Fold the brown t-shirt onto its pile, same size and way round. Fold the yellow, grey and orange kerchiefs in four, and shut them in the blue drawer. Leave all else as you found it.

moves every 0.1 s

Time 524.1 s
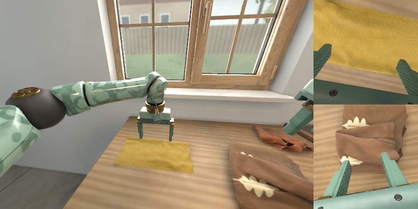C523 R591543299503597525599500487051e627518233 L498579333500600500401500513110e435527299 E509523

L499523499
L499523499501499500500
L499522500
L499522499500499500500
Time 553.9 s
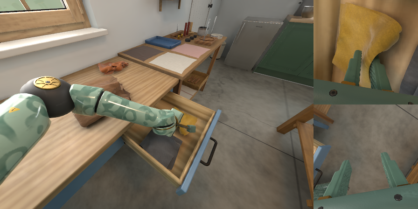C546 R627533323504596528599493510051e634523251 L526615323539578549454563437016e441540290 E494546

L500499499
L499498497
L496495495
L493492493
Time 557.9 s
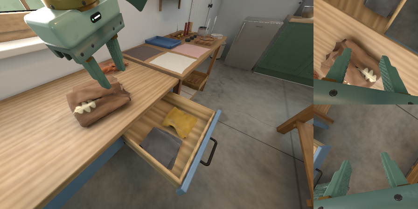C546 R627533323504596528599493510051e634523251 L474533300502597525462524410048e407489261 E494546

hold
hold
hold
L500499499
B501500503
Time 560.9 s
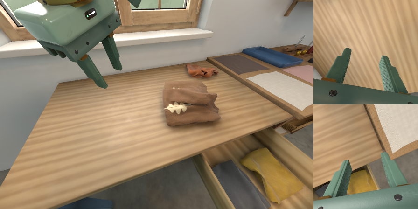C545 R625533325503596528599493511051e634523253 L473533299500597525465523409048e406489259 E493546

E445482
E431477
E441480
hold
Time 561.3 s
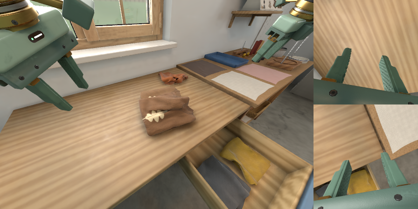C541 R597535352496596528593493535051e623525284 L455535289494597524488523403048e401491234 E479541

hold
hold
hold
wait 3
R495500500 L500501501502501499500
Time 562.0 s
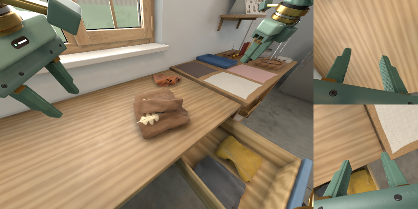C540 R592535355495596528592493539051e620525288 L453535287493597524491523403048e401491230 E477540

R490500500499500500500 L499503502503502498500
R483500500498499500500 L498506504505504498500
R477501500498499501500 L499509505507505497500
R472502501497499501500 L500510507509506496500
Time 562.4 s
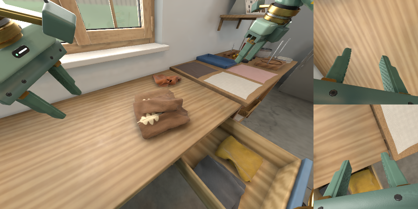C540 R586536355495596526592495540051e618524291 L453538289498595531487530406048e397495230 E477540

R469503501497499501500 L499511508510506495500
R467503501497499500500 L499512509510507495500
R467504500497499500496 L500513508510507495500
R468504500496499501500 L500512508510507495500
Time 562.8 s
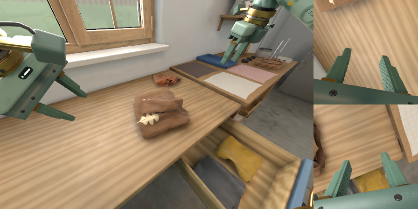C540 R572537356494598521591497541047e613520295 L453543292508590544481544412048e390502228 E477540

R468505500496499501500 L500512508510507495505
R469504500497499501500 L501512509510507495500
R468505499497499501500 L501512509510507495500
R468505499497499501500 L502512508510507495500
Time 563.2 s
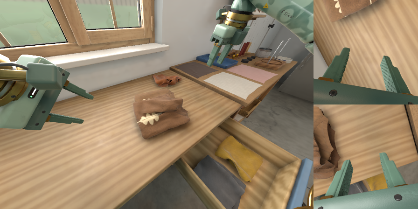C540 R559539356493598516591500542047e606518300 L453548296519581555476558422053e384511226 E477540

R468506499497499501500 L502512508510507495500
R469506499497498500500 L502512508510506495500
R469506498497498500500e481491509 L503513508509506496500
R469506498497499499500e480493509 L504513508508506496500
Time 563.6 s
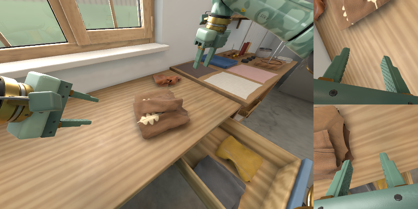C540 R546542356493599511590502544047e598515305 L454554300529572563473570433053e380521224 E477540

R470506498498499498496e477495511 L505512509508505496500
R470509498497499498500e477498511 L506513510508505496500
R470510498497499498500e477496509 L508513510508505496505
R470509497497499499500e476499510 L509512510508505496500
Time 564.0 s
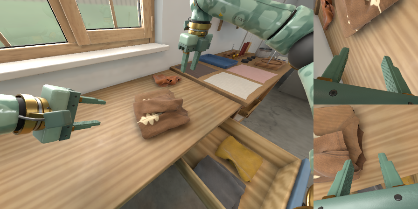C540 R533546356495600507589501545043e588514309 L457559304538562568472578444058e378529224 E477540

R470510497498499498500e475501510 L510513510508505496500
R470511498498499498500e475499508 L510513512508505496500
R471511497497498498500 L511513511508505497500
R473510497 L511511510507505497500
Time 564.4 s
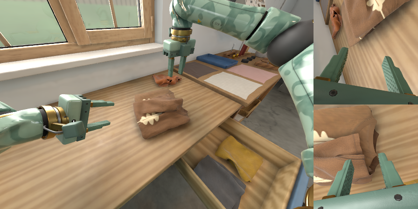C540 R522550355498600503589500546043e577513312 L460564308545553571473584454058e378537227 E477540

R477510497498499499497 L510510509506504497500
R483507498 L507507507505503498500
R488504498499500499500 L505505504503502498500
L503502502502501499500
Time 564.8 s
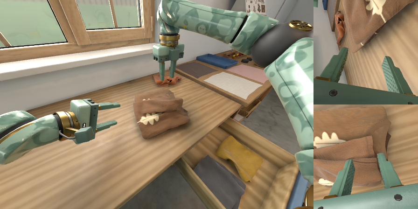C540 R513553354500600501588500548040e570514314 L464568312551546572473589462058e379543229 E477540

R499500499
hold
R500499499
hold
hold
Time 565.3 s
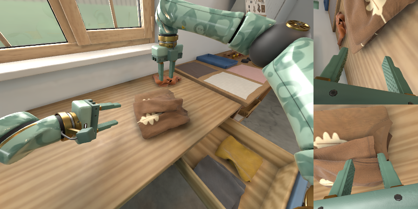C540 R512554354500600500588500548040e569514314 L464569312552545573474589463058e379544229 E477540

hold
R500501499500499500500 L502499501499501500500
R500503498 L503499504499501501500
R500505498 L505500507498501502500
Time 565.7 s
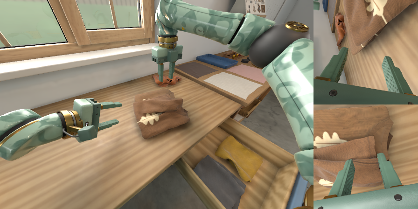C540 R512555354500600500588500548040e569514315 L465569314552546572473589463058e380543230 E477540

R500506498500499501500 L507501509497501503500
R500508497 L509501510496501503500
R500510497500499500500 L509501512496502503500
R499511497500498500500 L509501513496502503500e512486517
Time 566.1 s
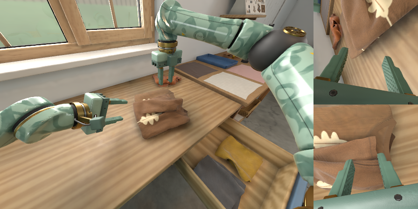C540 R511559353500600500587500550040e571517315 L469570319552552568468585458058e383539236 E477540

R499511497500498500497 L510502512496502503500
R500511497 L510502512496502504500
R499511497500499500500 L510502512496502504497
R499511498500498500500 L510503511495502503500
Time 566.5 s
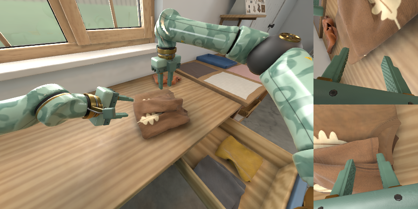C540 R511564352500600500586500552037e572519316 L473571324551559563463581454055e389534243 E477540

R499512498 L510503511496502503500
R500512498 L510503512496501503500
R500512498 L509504511497501503500
R500513498 L509505511497501503500
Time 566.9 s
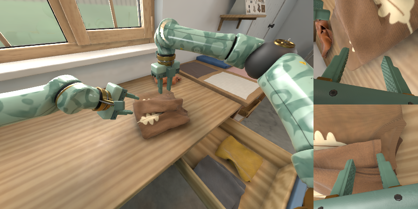C540 R511569351500600500585500553037e572523317 L476573329549565558458576451055e395532249 E477540

R499513499500500501497 L509506511497501503500
R499512499 L509505510497501503500
R500510499 L508505508498501502500
R500507498 L506503505499501501500
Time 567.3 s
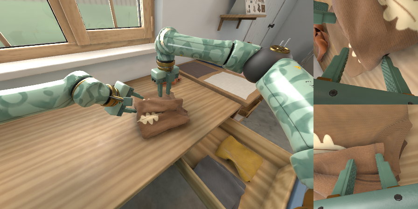C540 R510574351499600500585501552034e573526317 L480576334548569554455573448055e401532254 E477540

R500505499 L504503504499501501500
R500503499
hold
hold
hold
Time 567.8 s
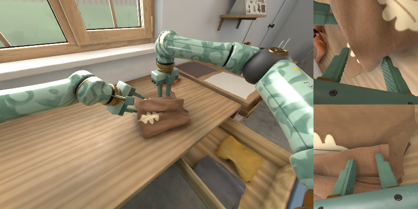C540 R510576351499600500585501553034e573527317 L480576334548570554454572448055e402532256 E477540

L501499499500500500486
hold
hold
L500499500500499500490
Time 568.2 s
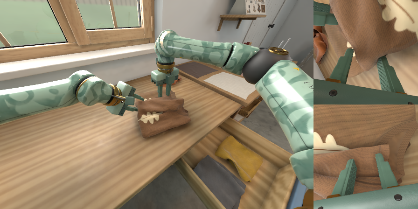C540 R510576351499600500585501553034e573527317 L480576334548570553454572448041e402532256 E477540

L500499500500499500490
L500500499500500500494
hold
hold
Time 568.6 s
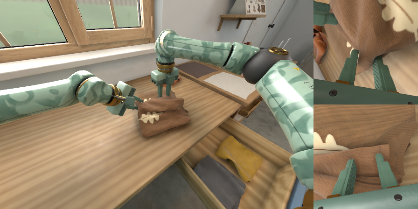C540 R510576351499600500585501553034e573527317 L480576334548570554454572447025e402532256 E477540

L501499500500500500490
L501499500500500500490
L500499499500500500494
L500499499
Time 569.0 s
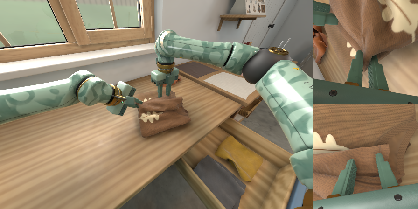C540 R510576351499600500585501553034e573527317 L481576334548570553454572447010e402532256 E477540

hold
L500499500500500500495
L500499500500500500495
hold
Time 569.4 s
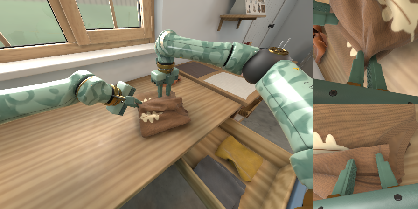C540 R510576351499600500585501553034e573527317 L480576335548570553454571447007e402532256 E477540

hold
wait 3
R500501499
R500502499
R500503500
